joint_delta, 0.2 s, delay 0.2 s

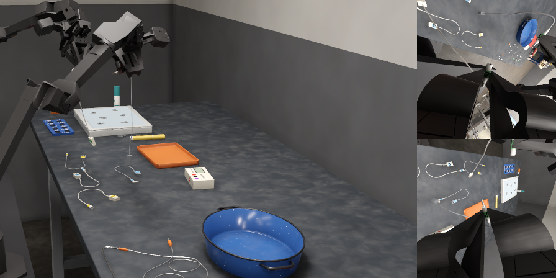R joints 34 38 21 36 90 35, 471 -55 329, 3 72 -69, -16 69 71, 5. L joints 43 18 51 29 80 -119, 375 38 327, 0 -66 -75, 25 -72 64, 7. Camera 66 -1883 649, 33 91 -26, 94 -33 2

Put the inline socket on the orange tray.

R514499534523483541496 L523499513520438420496
